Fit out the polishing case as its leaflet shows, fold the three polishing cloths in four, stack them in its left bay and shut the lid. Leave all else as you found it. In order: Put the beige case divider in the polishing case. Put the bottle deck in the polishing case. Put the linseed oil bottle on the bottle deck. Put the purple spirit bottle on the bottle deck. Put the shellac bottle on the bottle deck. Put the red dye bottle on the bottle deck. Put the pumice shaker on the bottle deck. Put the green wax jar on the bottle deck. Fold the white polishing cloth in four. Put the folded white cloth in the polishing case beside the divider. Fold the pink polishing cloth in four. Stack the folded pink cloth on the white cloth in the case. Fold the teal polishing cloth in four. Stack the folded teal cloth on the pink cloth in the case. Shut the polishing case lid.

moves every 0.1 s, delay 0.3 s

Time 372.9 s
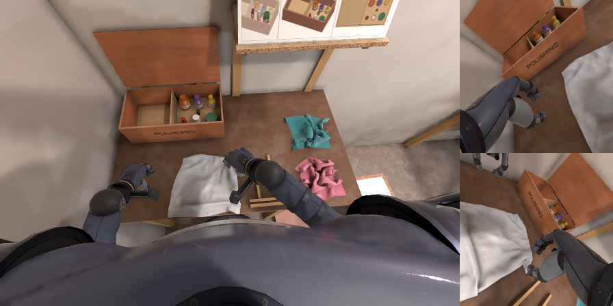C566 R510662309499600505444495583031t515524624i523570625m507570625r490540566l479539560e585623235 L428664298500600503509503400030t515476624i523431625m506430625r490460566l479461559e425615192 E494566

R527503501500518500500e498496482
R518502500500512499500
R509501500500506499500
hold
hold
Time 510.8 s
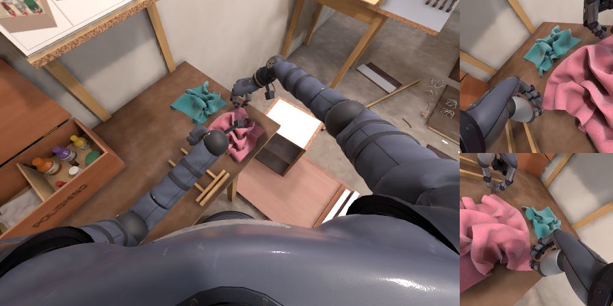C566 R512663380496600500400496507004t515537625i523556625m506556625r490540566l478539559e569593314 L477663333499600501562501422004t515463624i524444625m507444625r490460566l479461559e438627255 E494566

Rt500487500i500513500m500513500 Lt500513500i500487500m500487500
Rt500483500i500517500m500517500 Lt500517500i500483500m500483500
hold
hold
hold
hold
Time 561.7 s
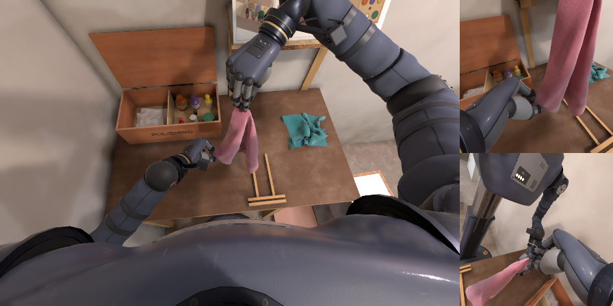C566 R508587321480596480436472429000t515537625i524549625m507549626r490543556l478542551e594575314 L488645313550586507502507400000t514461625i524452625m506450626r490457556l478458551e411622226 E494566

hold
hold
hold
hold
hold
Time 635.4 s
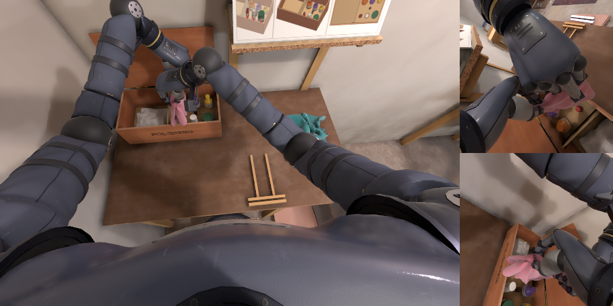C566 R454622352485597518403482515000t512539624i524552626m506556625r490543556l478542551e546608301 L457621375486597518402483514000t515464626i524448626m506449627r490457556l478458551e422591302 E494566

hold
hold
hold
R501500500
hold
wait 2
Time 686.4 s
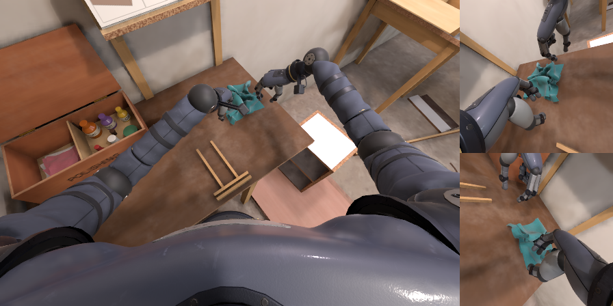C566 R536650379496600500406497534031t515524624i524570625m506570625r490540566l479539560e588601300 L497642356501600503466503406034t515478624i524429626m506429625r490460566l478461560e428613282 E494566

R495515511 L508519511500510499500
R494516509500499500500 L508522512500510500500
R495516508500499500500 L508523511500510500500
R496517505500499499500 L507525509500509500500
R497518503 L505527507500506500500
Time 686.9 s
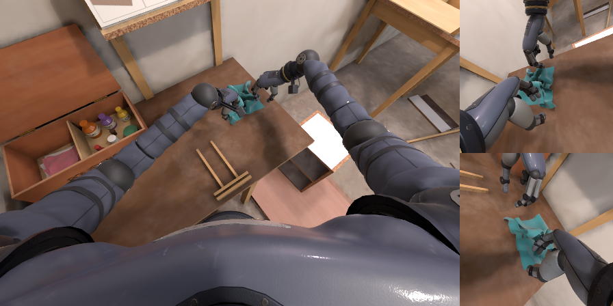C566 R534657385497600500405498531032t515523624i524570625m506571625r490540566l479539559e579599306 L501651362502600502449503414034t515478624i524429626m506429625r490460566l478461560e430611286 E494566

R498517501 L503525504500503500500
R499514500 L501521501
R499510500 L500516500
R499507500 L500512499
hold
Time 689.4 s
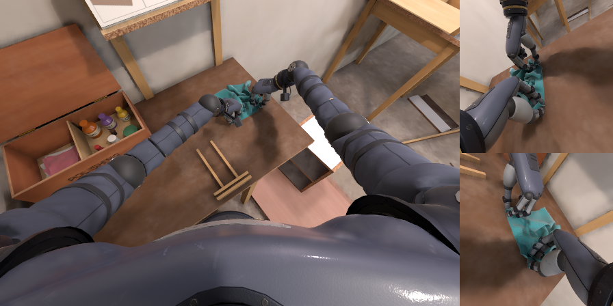C566 R532669387498600500405498530006t515536625i524559625m507555625r490540566l479539559e571599310 L504669366502600501439502421006t516466625i524446626m506443626r490460566l478461560e436611287 E494566

Rt500508499i500495500m500494499 Lt500492499m500506499
R501503499t500507499i500494499m500499499 Lt500497499m500506500
Rt500504498i500492498 Lt500492498i499502500m499503499l501500499
Lt501487496i499504499m499505497r500500498l501499498
Rt500506498i499496499m499497499 Lt501483495i498505498m499506496r500500497l501500497
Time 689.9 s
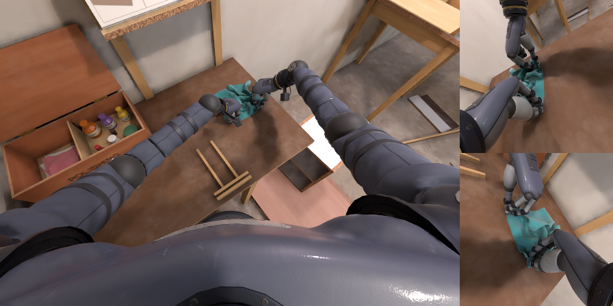C566 R532669388498600500405498530001t515537626i525554626m507552627r490540566l479539559e571599310 L504668366502600501439502421000t515464626i524453625m507449627r490460566l478461560e436611287 E494566

Rt500512497i498498499m499495498r500500499 Lr500500497l501500497
Rt501516495i497496498m499493497r500500497l500500497 Lr500500497l501500497
Rt501517495l501500497 Lr500500497
Rr500500497 Lr500500497l500500498
Rr500500497l501501498 Lr500500497l500500498
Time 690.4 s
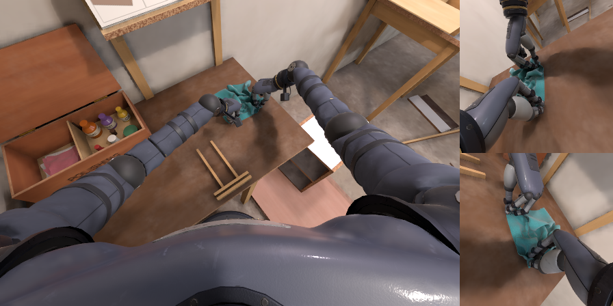C566 R532669387498600500405498530000t515537626i524552626m506553626r490540565l479539559e571599310 L504669366502600501439502421000t515463626i524453625m506449626r490460563l479461556e436611287 E494566

Rl500500498 Ll500500498
Rr500500497l500500498 Lr500499497l500499498
Rr500500497l500500498 Ll500499498
Rl500501498
Rr500501498l500501498 Lr500499499l500499499
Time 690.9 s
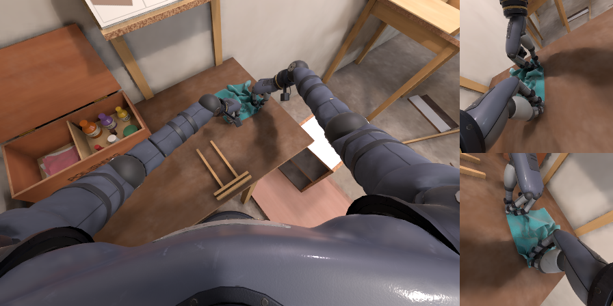C566 R532669387498600500405498530000t515537626i524553626m506553626r490540560l479539555e571599310 L504669366502600501439502421000t515463626i524453625m506449626r490460559l479460553e436611287 E494566

Rl500501498
Rr500501498 Lr500499499l500499499
Rr499501499l500501499 Lr500499499
R501501499t501518494i498493497m499492496r499501499 L500499500t502482494i498507497m499507496
R501498499t502519494i498492497r499502499 L500496500r499499499
R501493499500501500500 L499492499500499500500
R501486498500503501500 L499487498501498500500
R502483497500504501500 L499484496501497500500
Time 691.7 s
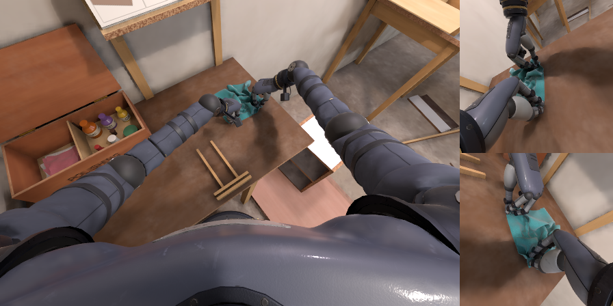C566 R532668387498600500405498530000t515538626i524553626m506553626r490542556l478542551e571599309 L504668365502600501439502421000t515463626i524453624m506449626r490458556l478458551e435611287 E494566

R503483497500504501500 L499483496501496499500
R503483497500504501500 L497485496500496499500
R503484496500505501500 L497485496500496500500
R503485496501506501500 L497484496501496500500
R504485496501506501500 L497485496502495499500
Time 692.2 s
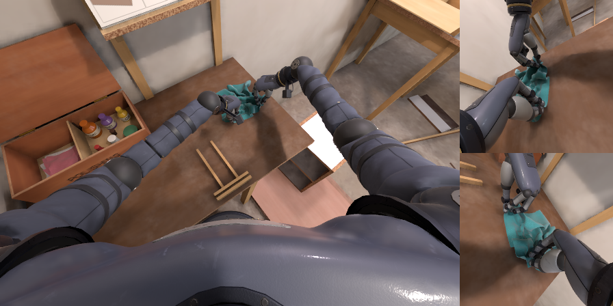C566 R533661386497600500406497535000t515538626i524553626m506553626r490543556l478542551e579601305 L503661364502600503443504418000t515463626i525454624m506450625r490457556l478458551e432612285 E494566

R504485495500506502500 L497485495501495499500
R504485495500506502500 L497485495501495499500e494500498
R504487496501505501500 L497486496501495500500
R503488497501505501500 L497488497501496500500
R502490497500504501500 L498490497501497499500
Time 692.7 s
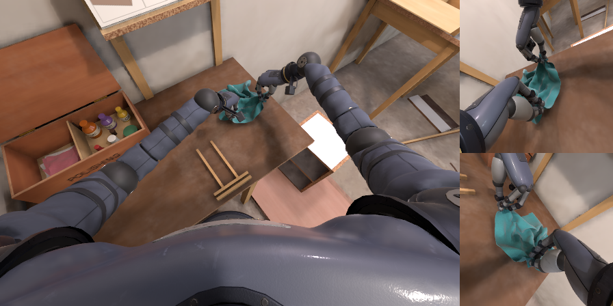C566 R535653384495600502411495545000t515538626i524553626m506553626r490543556l478542551e586603300 L502653362503600505450506413000t515463625i525454624m506450625r490457556l478458551e430613283 E494566

R502492497500503501500 L498492497500497499500
R501495498 L499495498500498500500
hold
hold
hold
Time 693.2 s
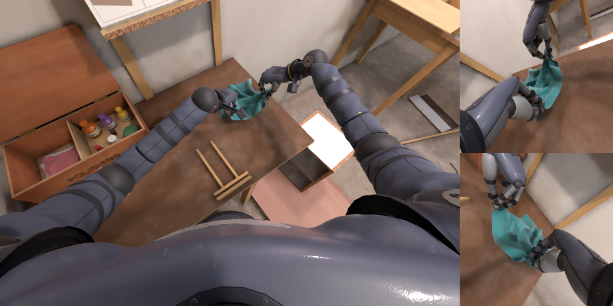C566 R537647382493600503415493552000t514538626i524553626m506553626r490543556l478542551e590603297 L500647360504600506457508410000t515463625i525454624m506450625r490457556l478458551e429613282 E494566

hold
L500499500
hold
hold
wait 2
R500498500e503496501 L500498500
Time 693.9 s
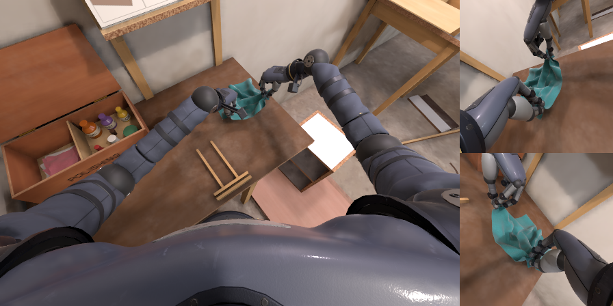C566 R537647382493600503415493551000t514538626i524553626m506553626r490543556l478542551e590603297 L500647360504600506457507410000t515463625i525454624m506450625r490457556l478458551e429613282 E494566

R500493500e503491501 L500493500e500493500
R500485500e501485500 L500485500e500485500
R500477499e500480500 L500478500e500480500
R500472499e501477500 L500473499e500478501
R500474500e501478500 L500474499e500478501
R500478500e500479500 L500477500e499479501
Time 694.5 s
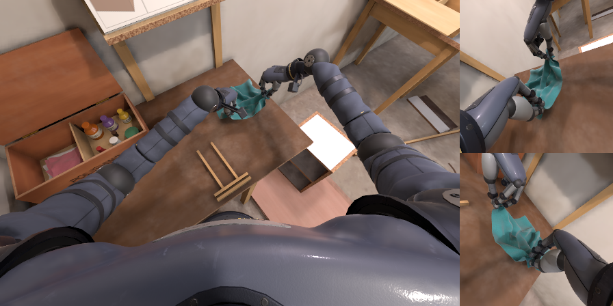C566 R537646382493600503415493551000t514538626i524553626m506553626r490543556l478542551e591602297 L500646360504600506457507410000t515463625i525454624m506450625r490457556l478458551e429613282 E494566

R500482500e500480500 L499482500e500480500
R500481500e500480500 L499482500e500480499
R500480500e500480500 L500481500e500480499
R499483500e499481499 L500483500e500480499
R499491500e498487499 L500491500e500486498
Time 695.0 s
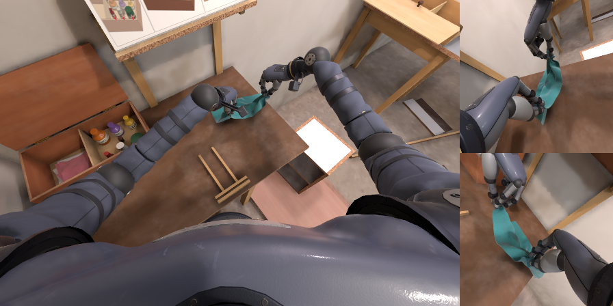C566 R537646382493600503415493551000t514538626i524553626m506553626r490543556l478542551e591602297 L500645360504600506457507410000t515463625i525454624m506450625r490457556l478458551e429613282 E494566

hold
R500501500
hold
hold
hold
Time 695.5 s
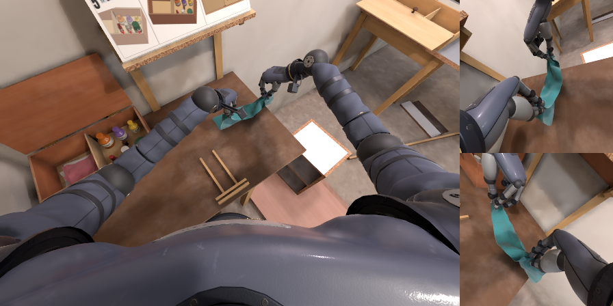C566 R537647382493600503415493552000t514538626i524553626m506553626r490543556l478542551e590602297 L500647360504600506457507410000t515463625i525454624m506450625r490457556l478458551e429613282 E494566

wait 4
R500499499 L500499499
R501495498500501500500 L499496498501499500500
R501491497501502501500 L498491498
R501486495501503501500 L498486497501498499500
R502482494501503501500 L498482496501497499500
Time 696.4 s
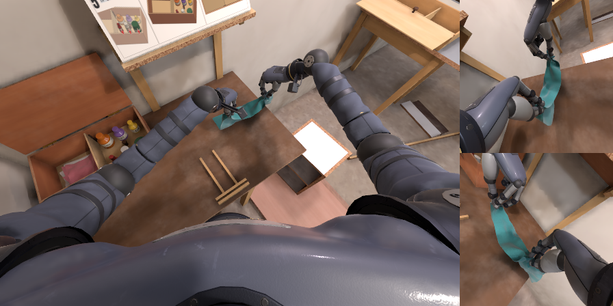C566 R537647382493600503415493552000t514538626i524553626m506553626r490543556l478542551e591602297 L500647360504600507457508410000t515463625i525454624m506450625r490457556l478458551e429614282 E494566

R503479494501504502500 L497480495501496499500
R502479494501504502500 L497480496502496500500
R502480494501504502500 L497480496502497500500
R502480494501504502500 L497480495502497499500
R501480493501504501500 L496480495501497499500
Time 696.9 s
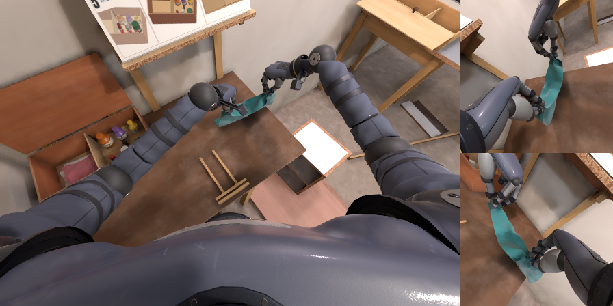C566 R538638379491599506418489557000t514538626i524553626m506553626r490543556l478542551e596602294 L499638358505599509462510408000t515463625i525454624m506450625r490457556l478458551e428614281 E494566

R499480492501505501500 L495481495501497500500
R497481491500505502500 L493482495502497500500
R497482490500506502500 L491483495502498499500
R494483488501507501500 L489484494501498499500
R492484488501507501500 L487485494501499500500
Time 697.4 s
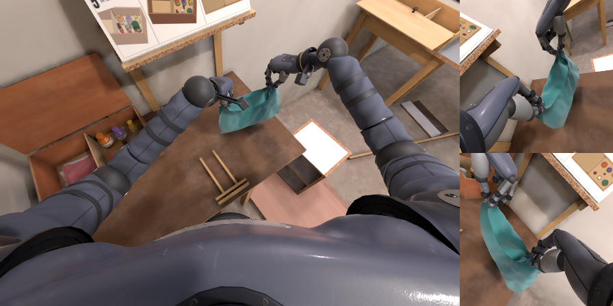C566 R538627376489599509424486563000t514538626i524553626m506553626r490543556l478542551e600601291 L497628356505599513467514407000t515463625i525454624m506450625r490457556l478458551e426613281 E494566

R492486488501507501500 L487485493501499500500
R492487488501507501500 L486486494501499500500
R491487487501507501500 L486487494501499499500
R491487487501507501500 L486487494501499499500
R492488489501506500500 L487488494501499500500e488496499
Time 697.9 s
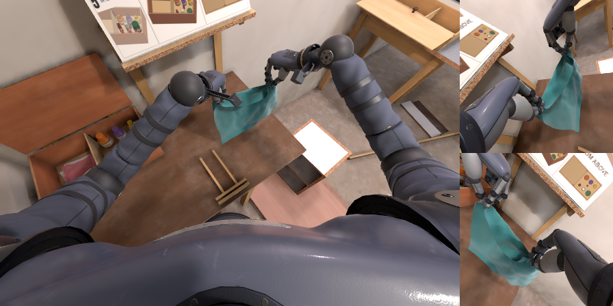C566 R534619370488599512432483572000t514538626i524553626m506553626r490543556l478542551e602602287 L491619353506599516470517406000t515463625i525454624m506450625r490457556l478458551e422612280 E494566

R493490491500505500500 L490490495501499500500
R495493493500504501500 L492493497
R497495495 L495495498
R498497498500501500500
L499499499
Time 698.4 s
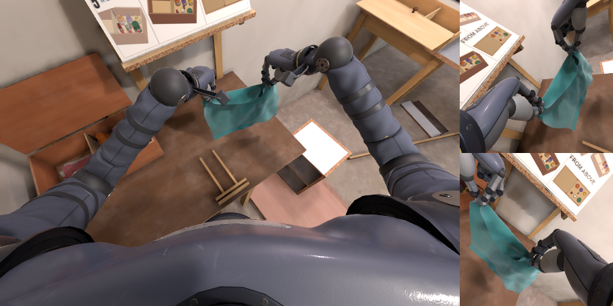C566 R530613364488598514441481579000t514538626i524553626m506553626r490543556l478542551e601603286 L484613350506598518472519406000t515463625i525454624m506450625r490457556l478458551e417611279 E494566

hold
L499500500
hold
L500500500501500500500
hold
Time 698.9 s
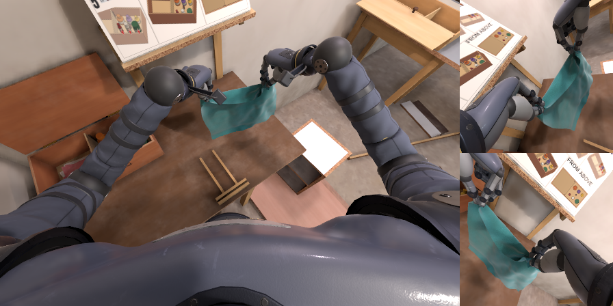C566 R530612363488598515443481580000t514538626i524553626m506553626r490543556l478542551e601604286 L483612350506598518472519406000t515463625i525454624m506450625r490457556l478458551e416611279 E494566

hold
hold
hold
hold
hold
hold
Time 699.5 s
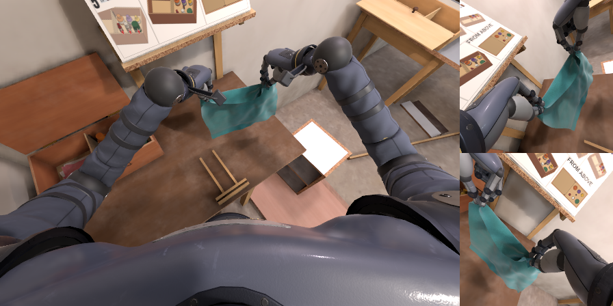C566 R530612363488598515443481580000t514538626i524553626m506553626r490543556l478542551e601604286 L483612350506598519472520406000t515463625i525454624m506450625r490457556l478458551e416611279 E494566

hold
hold
R496499496501501500500 L495499498
R491499493501503500500 L490499497500501500500
R484499489500504500500 L484499494
R480498487500505500500 L480498493501502500500
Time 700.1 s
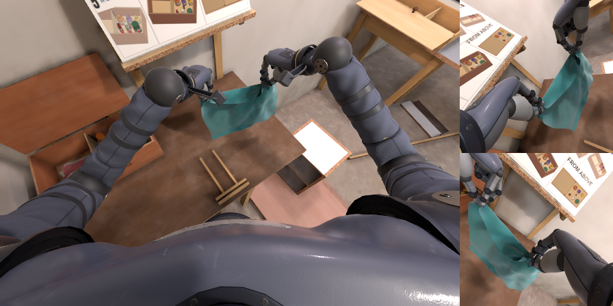C566 R530612363488598515443481580000t514538626i524553626m506553626r490543556l478542551e601604286 L483612350506598519472520406000t515463625i525454624m506450625r490457556l478458551e415611278 E494566

R478498486501506500500 L477498493501502500500
R478498486501506500500 L477499492500502499500
R479498485500505501500 L478499492500502499500
R479498485500505501500 L478499492500502500500
R480499485500505500500 L479499491
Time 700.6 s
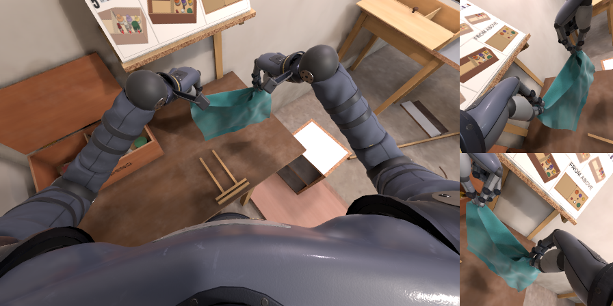C566 R520611357489598517450480584000t514538626i524553626m506553626r490543556l478542551e593609287 L473612346507598519469521407000t515463625i525454624m506450625r490457556l478458551e405610272 E494566

R480499485500505500500 L479499491500501500500
R479499485500505500500 L479500490500502500500
R480499485500504499500 L479500490
R482499486500504499500 L481500491500501500500
R485500488500504500500 L484500492
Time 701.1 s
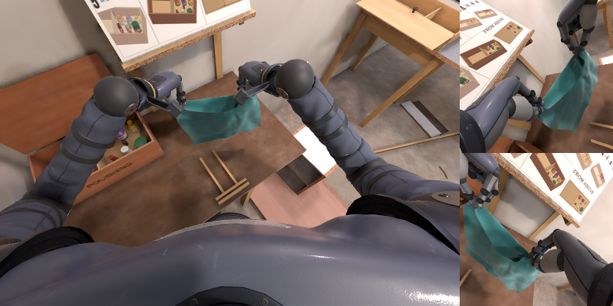C566 R509611349490598518458479589000t514538626i524553626m506553626r490543556l478542551e583613287 L462611342508598520466521408000t515463625i525454624m506450625r490457556l478458551e394607263 E494566

R489500491 L489500494
R493500494500502500500 L493500496
L497500499500501500500
R499500499 L499500500
R500500500
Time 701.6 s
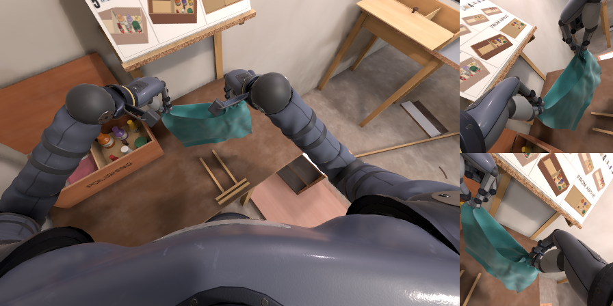C566 R501610343492598519464479591000t514538626i524553626m506553626r490543556l478542551e575616288 L454611338508598519465521409000t515463625i525454624m506450625r490457556l478458551e388604256 E494566

hold
hold
hold
hold
Le506507498
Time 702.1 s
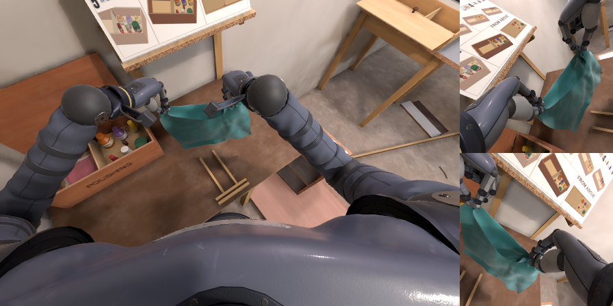C566 R501610342492598519465479591000t514538626i524553626m506553626r490543556l478542551e574616288 L453611337508598519464521409000t515463625i525454624m506450625r490457556l478458551e387603256 E494566

Le518519496
Le528526495
Le533527495
Le536526496
L500500500e538524497
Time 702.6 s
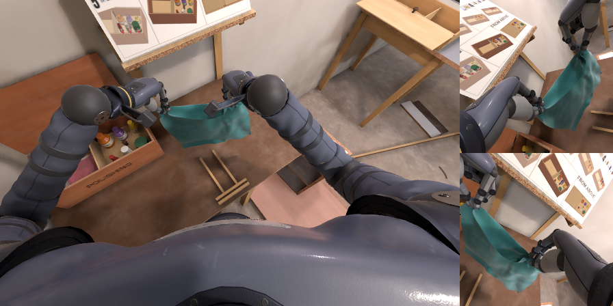C566 R501610343492598519465479591000t514538626i524553626m506553626r490543556l478542551e574616288 L453611337509598519464521409000t515463625i525454624m506450625r490457556l478458551e394610254 E494566

Le539521498
Le534516499
hold
hold
hold
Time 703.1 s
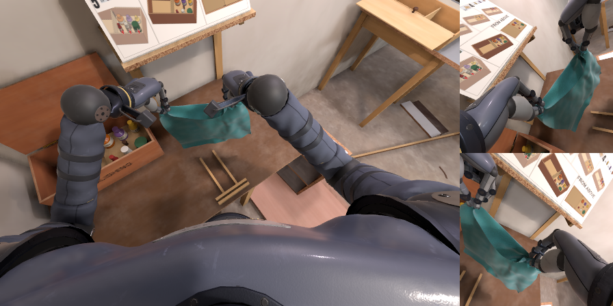C566 R501610343492598519465479591000t514538626i524553626m506553626r490543556l478542551e574616288 L453611338509598519464521409000t515463625i525454624m506450625r490457556l478458551e413621253 E494566

hold
hold
B500500503
B500500512
B500500527
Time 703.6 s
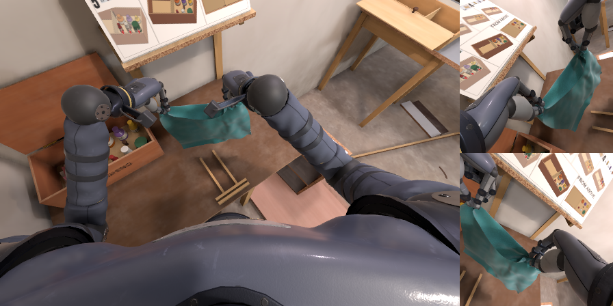C566 R501610343492598519465479591000t514538626i524553626m506553626r490543556l478542551e574616288 L453611338508598519464521409000t515463625i525454624m506450625r490457556l478458551e414622253 E494566

L498500499 B500500543
R497500499 B500500555
L497500499 B500500564
B500500570
B500500573
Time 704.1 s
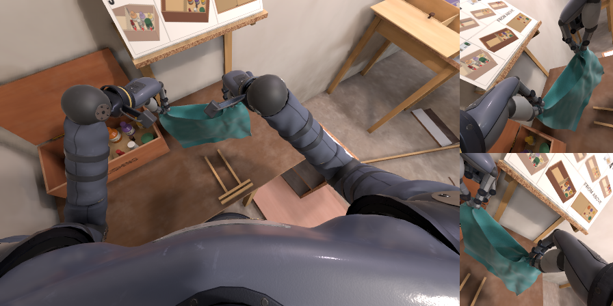C566 R501610342492598519465479591000t514538626i524553626m506553626r490543556l478542551e572616289 L452611337508598519464521409000t515463625i525454624m506450625r490457556l478458551e413622251 E494566

R500499500 L500500499500499500500 B500500572
B500500568
B500500560
L501500500 B500500550
B500500537
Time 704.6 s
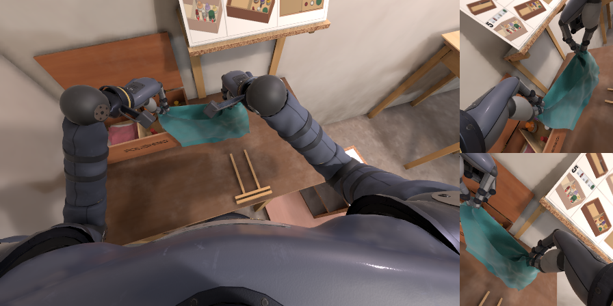C566 R500610342492598519465479591000t514538626i524553626m506553626r490543556l478542551e572616290 L452611337508598519465521409000t515463625i525454624m506449625r490457556l478458551e413622250 E494566

R502500500 B500500523
R503500500 L502499501
hold
L502500500
L501500500500501500500
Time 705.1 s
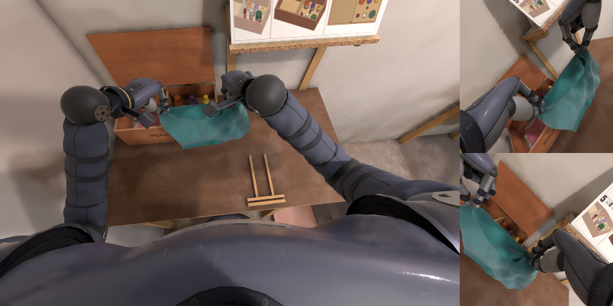C566 R501610343492598519465479591000t515538626i524553626m506553626r490543556l478542551e574616288 L453611337508598519465521409000t515463625i525454624m506449625r490457556l478458551e414622253 E494566

hold
hold
hold
hold
hold
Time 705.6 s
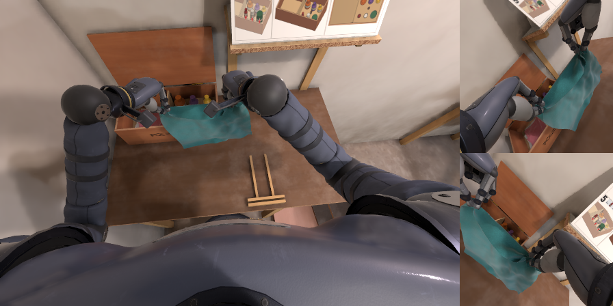C566 R501610342492598519465479591000t515538626i524553626m506553626r490543556l478542551e574616288 L453611338509598519464521409000t515463625i525454624m506449625r490457556l478458551e414622253 E494566

hold
hold
hold
hold
hold
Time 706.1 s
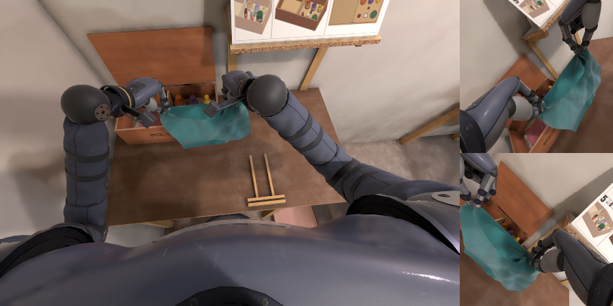C566 R501610342492598519465479591000t515538626i524553626m506553626r490543556l478542551e574616288 L453611338509598519464521409000t515463625i525454624m506449625r490457556l478458551e414622253 E494566

hold
hold
hold
hold
hold
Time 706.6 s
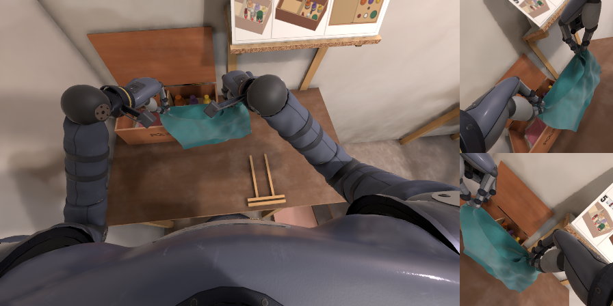C566 R501610342492598519465479591000t515538626i524553626m506553626r490543556l478542551e574616288 L453611338509598519464521409000t515463625i525454624m506449625r490457556l478458551e414622253 E494566

hold
hold
hold
hold
hold
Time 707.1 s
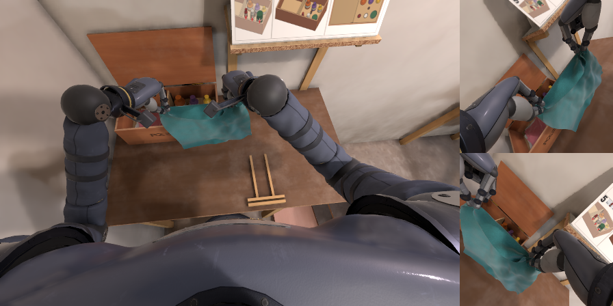C566 R501610342492598519465479591000t515538626i524553626m506553626r490543556l478542551e574616288 L453611338509598519464521409000t515463625i525454624m506449625r490457556l478458551e414622253 E494566

hold
hold
hold
hold
R498504501 L498503502
R496509503500501500500 L496507505
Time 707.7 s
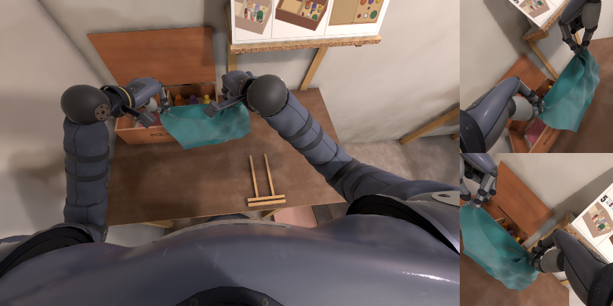C566 R501610342492598519465479591000t515538626i524553626m506553626r490543556l478542551e574616288 L453611338509598519464521409000t515463625i525454624m506449625r490457556l478458551e414622253 E494566

R494514504 L494510509
R493517505500501500500 L492513511
R492519506500502500500 L492515511
R492519506 L493516509500499500500
R492519506500502500500 L494517506
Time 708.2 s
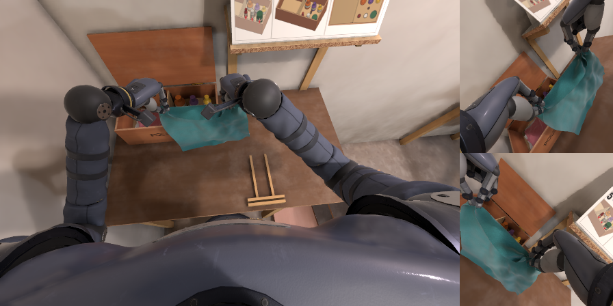C566 R498616344492598519466480592000t515538626i524553626m506553626r490543556l478542551e573617286 L450615341509598519464521409000t515463625i525454624m506449625r490457556l478458551e413622252 E494566

R493520505500502500500 L495519502
R494521503 L497519497500499500500
R495521501501501500500 L498517492500498500500
R497520498500502500500 L500513487499498501500
R499519494 L501510483499498501500
